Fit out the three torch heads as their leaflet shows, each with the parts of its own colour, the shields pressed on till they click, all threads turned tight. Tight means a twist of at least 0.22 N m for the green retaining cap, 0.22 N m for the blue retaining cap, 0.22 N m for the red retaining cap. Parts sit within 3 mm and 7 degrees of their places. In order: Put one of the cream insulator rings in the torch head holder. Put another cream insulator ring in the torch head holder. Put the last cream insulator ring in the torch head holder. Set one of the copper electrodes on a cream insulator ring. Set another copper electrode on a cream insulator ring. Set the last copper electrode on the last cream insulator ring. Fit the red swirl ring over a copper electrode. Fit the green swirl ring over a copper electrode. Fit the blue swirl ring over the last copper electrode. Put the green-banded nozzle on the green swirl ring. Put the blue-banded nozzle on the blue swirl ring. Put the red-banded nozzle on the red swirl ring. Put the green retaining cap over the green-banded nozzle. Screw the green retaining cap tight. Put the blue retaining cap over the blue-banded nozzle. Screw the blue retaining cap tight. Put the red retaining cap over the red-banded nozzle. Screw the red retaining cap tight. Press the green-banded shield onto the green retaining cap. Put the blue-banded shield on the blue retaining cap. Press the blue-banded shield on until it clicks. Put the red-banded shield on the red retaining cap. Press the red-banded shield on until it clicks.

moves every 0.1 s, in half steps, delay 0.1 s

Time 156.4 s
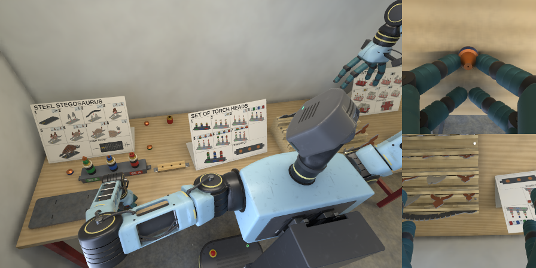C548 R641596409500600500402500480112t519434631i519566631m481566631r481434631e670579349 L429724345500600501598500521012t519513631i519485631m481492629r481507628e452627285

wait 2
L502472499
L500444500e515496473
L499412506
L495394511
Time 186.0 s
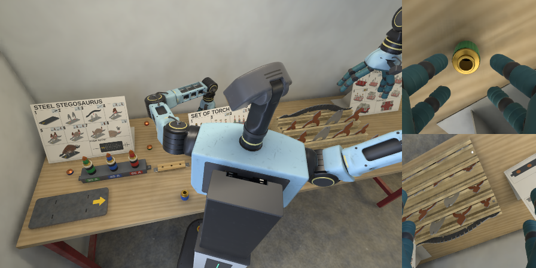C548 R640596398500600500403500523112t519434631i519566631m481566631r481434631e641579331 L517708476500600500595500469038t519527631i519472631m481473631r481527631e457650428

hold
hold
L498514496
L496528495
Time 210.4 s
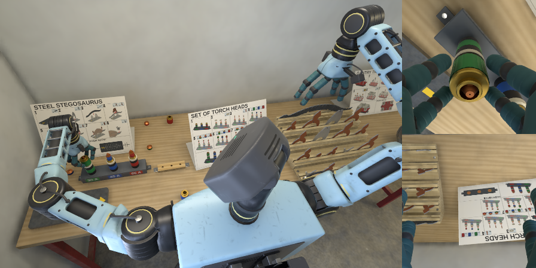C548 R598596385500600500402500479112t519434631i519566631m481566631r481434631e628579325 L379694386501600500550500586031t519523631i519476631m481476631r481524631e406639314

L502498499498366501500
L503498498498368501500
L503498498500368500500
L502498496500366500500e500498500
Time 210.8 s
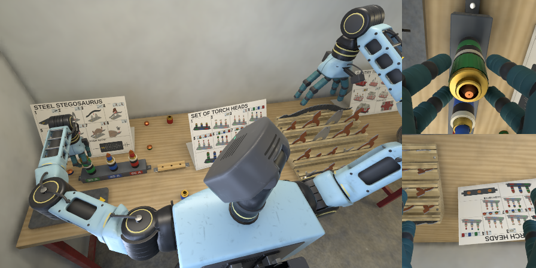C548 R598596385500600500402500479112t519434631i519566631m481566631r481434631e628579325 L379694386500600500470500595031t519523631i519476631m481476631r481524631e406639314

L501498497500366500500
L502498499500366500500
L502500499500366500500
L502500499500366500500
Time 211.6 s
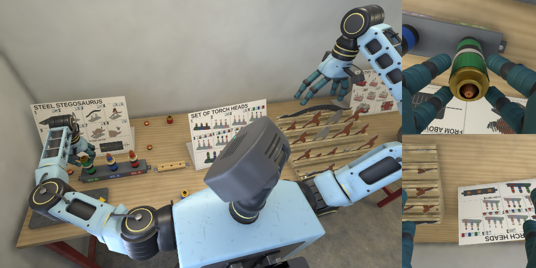C548 R598596385500600500402500479112t519434631i519566631m481566631r481434631e628579325 L379694386500600500408500461031t519523631i519476631m481476631r481524631e406639313

L501498497499366498500
L502498499500366500500
L502498499500374500500
L502498499500412500500
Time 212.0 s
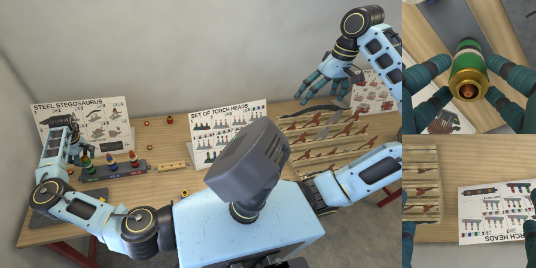C548 R598596385500600500402500479112t519434631i519566631m481566631r481434631e628579325 L379694386500600500467500406031t519523631i519476631m481476631r481524631e406639314

hold
hold
hold
hold
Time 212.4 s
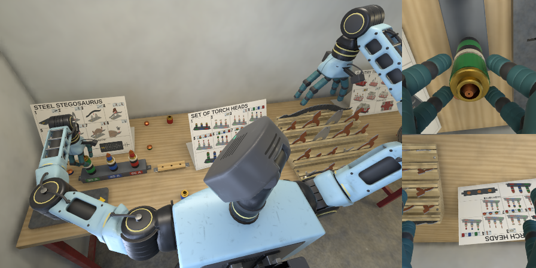C548 R598596385500600500402500479112t519434631i519566631m481566631r481434631e628579325 L379694386500600500505500400031t519523631i519476631m481476631r481524631e406640314

Lt500495500i500505500m500505500r500494500
L502498496500502500500t500498500i500502500m500501500r500498500
Lt500496499i500508498m500508498r500492498
L502498496500510500500t500496500i500504500m500504500r500495500
L502498499500548500500t500497501i500504501m500503501
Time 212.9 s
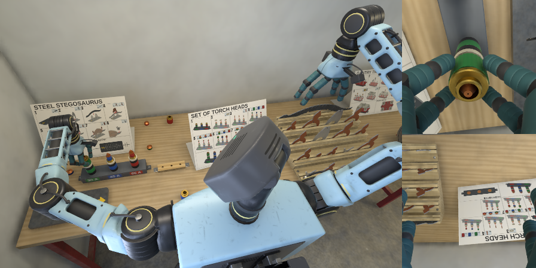C548 R598596385500600500402500479112t519434631i519566631m481566631r481434631e628579325 L379694386501600500503500400023t519520630i519481630m481481630r481519630e406639314

L502498499500592500500t500497501i500498501m500497501r500497501
L502498499501622502500t500501500i500501500m500499500r500499500
L502498499501632502500t500496498i500508497m500508498r500491497
L502500499500634500500t500492496i500516494m500516494r500484493
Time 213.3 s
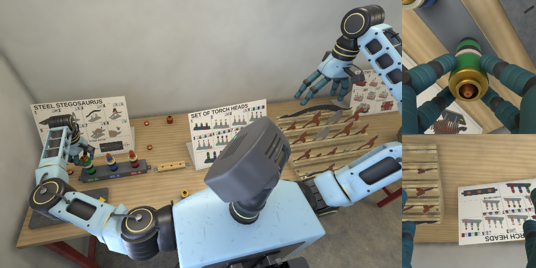C548 R598596384500600500402500479112t519434631i519566631m481566631r481434631e628579325 L379694386500600500450500413020t519517631i519481631m481481631r481517631e406639314

L502500499500634500500t500489496i500519492m500519493r500480491
L502498499500634500500m500516494
L501498497500634500500
L501496497500634500500
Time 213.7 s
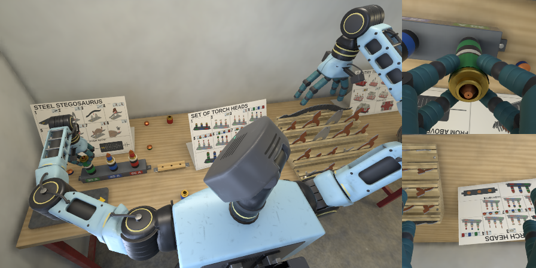C548 R598596385500600500402500479112t519434631i519566631m481566631r481434631e628579325 L379694386500600500405500468014t519515629i519484630m481485630r481515630e406639314

L502496499500634500500e501492502
L503498498501634502500
L502496496503634501500
L501496497500634500500
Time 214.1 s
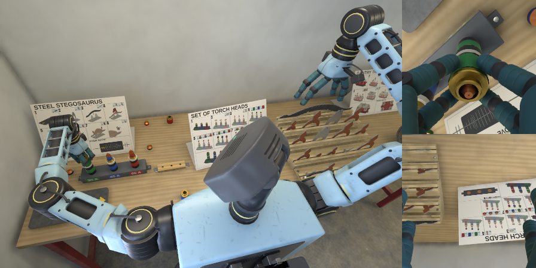C548 R598596385500600500402500479112t519434631i519566631m481566631r481434631e628579325 L379694386500600500418500557014t519514629i519484630m481485630r481515630e406639314

L501496497500634500500
L501496497500634500500
L501496497503634501500
L501496497503634501500
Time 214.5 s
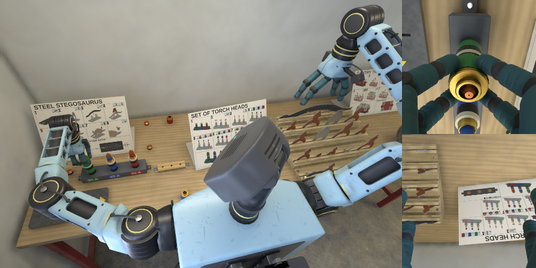C548 R598596385500600500402500479112t519434631i519566631m481566631r481434631e628579325 L380694386501600500487500599014t519514629i519484630m481485630r481515630e406639314

L501496497501634502500
L501496497500634500500
L501496497500634500500
L501496497500634500500
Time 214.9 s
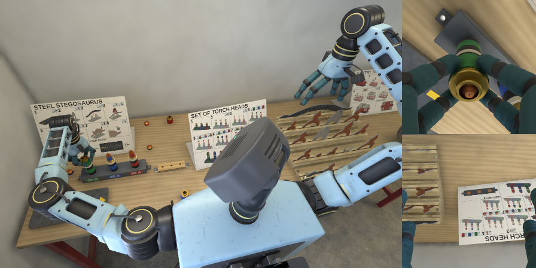C548 R598596385500600500402500479112t519434631i519566631m481566631r481434631e628579325 L380694386500600500556500583014t519514630i519484630m481485630r481515630e406639314

L501496497502634499500
L501496497502634499500
L501496497502634499500
L502496499501634502500e501494504
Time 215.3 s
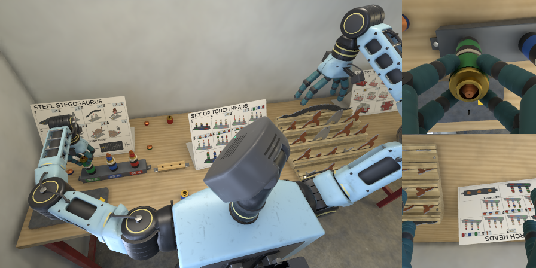C548 R598596385500600500402500479112t519434631i519566631m481566631r481434631e628579325 L380694386501600500599499514014t519514630i519484630m481485630r481515630e406639314

L502496499501634502500
L502496499500634500500
L502496499500626500500
L502496499500588500500
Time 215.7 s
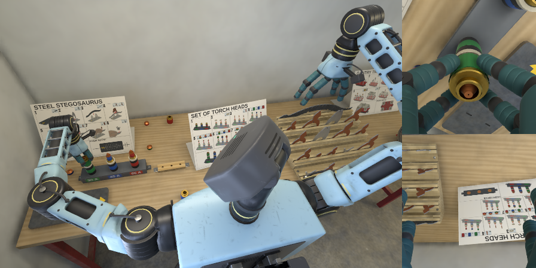C548 R598596384500600500402500479112t519434631i519566631m481566631r481434631e628579325 L379695386500600500570500429014t519514630i519484630m481485630r481515630e406638314

hold
L502496499500514500500
hold
Li501516494m501514494r501481491
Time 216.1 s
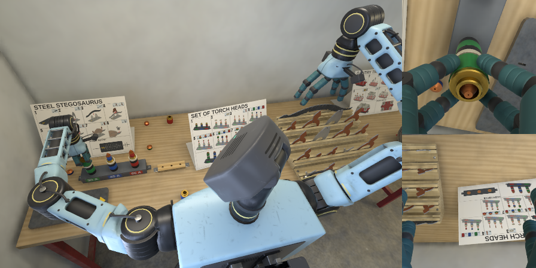C548 R598596384500600500402500479112t519434631i519566631m481566631r481434631e628579325 L379695386500600500547500412014t519514630i519484630m481485630r481515630e406638314

Lt499494498i501512496m501511496r501485494
L502496499500498500500t500498500i500504499m500504499r500495499
Lt500501500i500499500m500499500r500501500
L502496499500496500500t500503500i500497500m500497500r500503500
L502496499500490500500t500504500i500495500m500495500r500504500
L502496496500452500500t499506500i500494500m500493500r500506500
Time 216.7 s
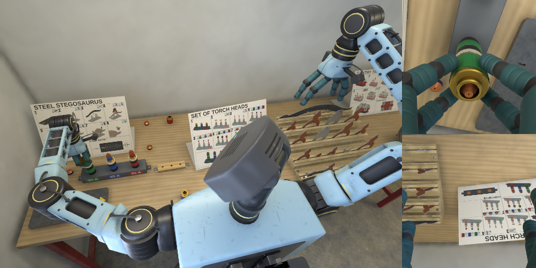C548 R598596385500600500402500479112t519434631i519566631m481566631r481434631e628579325 L379694386500600500548500412019t519517630i519482631m481483630r481518631e406638314

L502498496500410500500t499507500i500496500m500494500r500506499
L502500496500380500500t499504501r500503500
L502500499500368500500
L502498499500366500500
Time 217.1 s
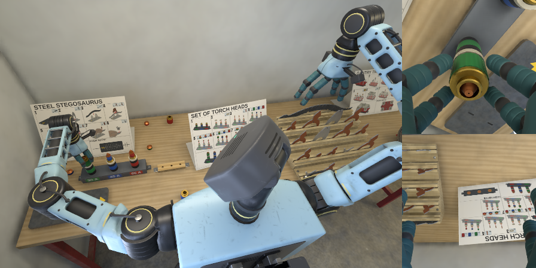C548 R598596385500600500402500479112t519434631i519566631m481566631r481434631e628579325 L379694386500600500581500442031t518524631i519477631m481477631r481524631e406638314

L502498499500366500500
L502498499500366500500m500500501
L502498496500366500500e498496501
L502498496500366500500
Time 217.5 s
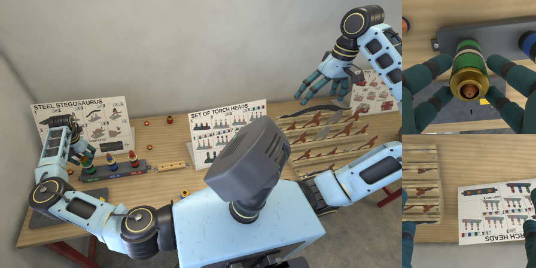C548 R598596385500600500402500479112t519434631i519566631m481566631r481434631e628579325 L379694386501600500598499521031t518524631i519477631m481476631r481524631e406639314

L501498497498366501500
L502498499498366501500
L502498499500366500500
L503498498500368500500
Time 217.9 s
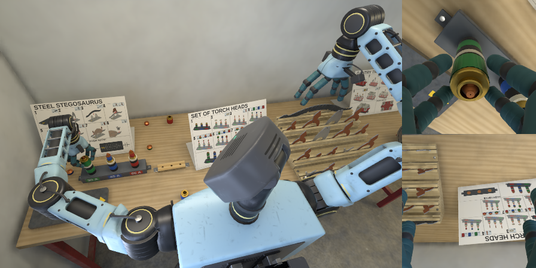C548 R598596384500600500402500479112t519434631i519566631m481566631r481434631e628579325 L379694386501600500550500586031t518524631i519477631m481476631r481524631e406638314

L502498496500368500500
L502498496498366501500
L502498499498366501500
L502498499500366500500
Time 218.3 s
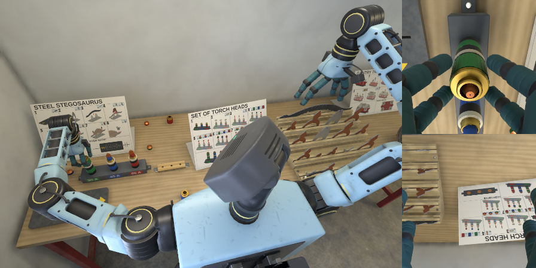C548 R598596385500600500402500479112t519434631i519566631m481566631r481434631e628579325 L379694386501600500481500598031t518524631i519477631m481476631r481524631e406639313

L502498499500366500500
L502498499500366500500
L502498499500366500500e501496504
L502498499500366500500
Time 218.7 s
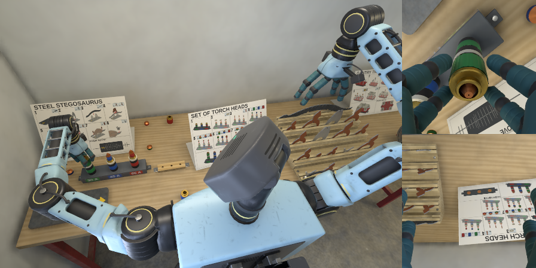C548 R598596385500600500402500479112t519434631i519566631m481566631r481434631e628579325 L379694386500600500414500551031t518524631i519477631m481476631r481524631e406639314

L503498498500366500500
L502498496500366500500
L502500496500368500500
L501498497500368500500
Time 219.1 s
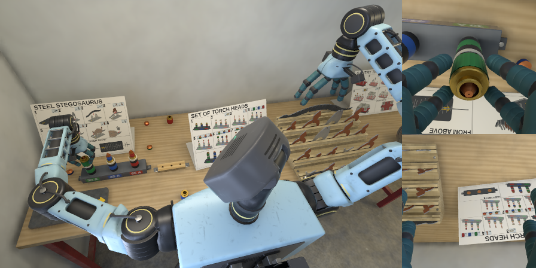C548 R598596385500600500402500479112t519434631i519566631m481566631r481434631e628579325 L380694386500600500408500462031t518524631i519477631m481476631r481524631e406639313

L502498499499366498500
L502498499500366500500
L502498499500374500500
L501498497500412500500
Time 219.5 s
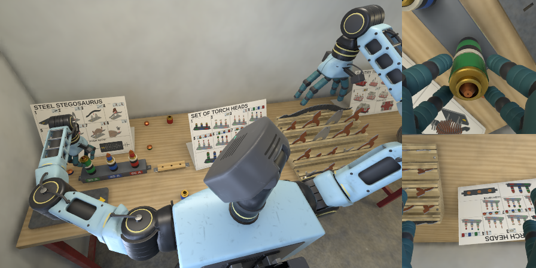C548 R598596385500600500402500479112t519434631i519566631m481566631r481434631e628579325 L379694386500600500466500406031t518524631i519477631m481476631r481524631e406639314

hold
hold
hold
hold
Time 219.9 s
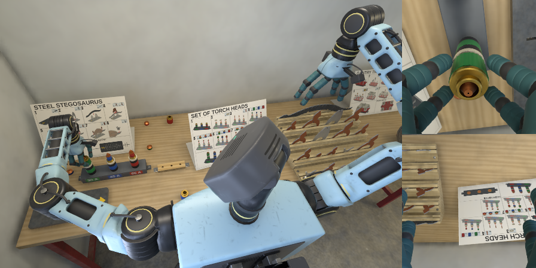C548 R598596385500600500402500479112t519434631i519566631m481566631r481434631e628579325 L379694386500600500504500400031t518524631i519477631m481476631r481524631e406640314

Lt500493500i500505501m500506500r500494500
Lt500489500i500510501r500490500
L503498498500502500500t500494500i500505500m500506500r500495500
L503498498500510500500t500499500i500506500m500506500r500495500
L502500499500546500500t500496499i500506498m500504499r500497499
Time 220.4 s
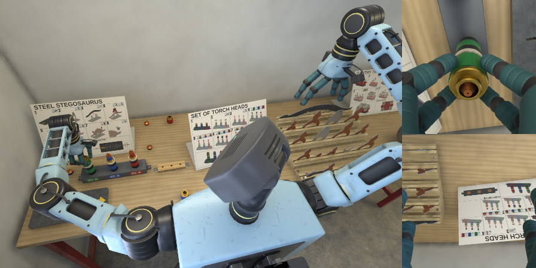C548 R598596384500600500402500479112t519434631i519566631m481566631r481434631e628579325 L379694386500600500504500400020t518517632i519482632m481481631r481517631e406640314

L502500499500586500500t500491497i500512496m500509497r500491497
L502498499503612501500t500488495i500516493m500513494r500485494
L502498499503622501500t500488495i500517493m500514494r500484493
L502498499500624500500t500488495i500519492m500515493r500483493
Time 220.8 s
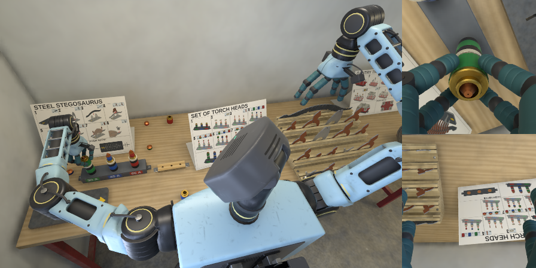C548 R598596385500600500402500479112t519434631i519566631m481566631r481434631e628579325 L379694386500600500462500408016t518515631i519483631m481484631r481516631e406640314

L502498499500624500500t500488495i500521491m500517493r500482492
L503496498500624500500e501494504
L503496498501624502500m500516493
L502496496501624502500r500482492
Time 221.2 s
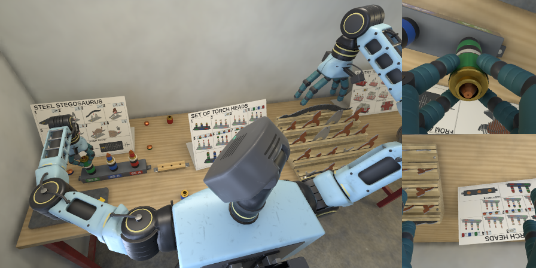C548 R598596385500600500402500479112t519434631i519566631m481566631r481434631e628579325 L379694386501600500408501460015t519514630i519484631m481486630r481515630e406639314

L502496496501624502500
L501496497500624500500
L501496497500624500500
L501496497500624500500
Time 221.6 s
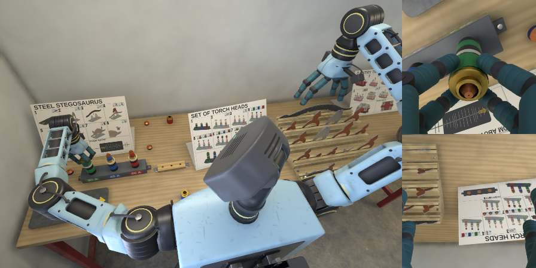C548 R598596385500600500402500479112t519434631i519566631m481566631r481434631e628579325 L379694386500600500403500526014t519514630i519484631m481485630r481515630e406639314

L501496497501620502500
L501496497503600501500
L501496497502574499500
L501496497500556500500
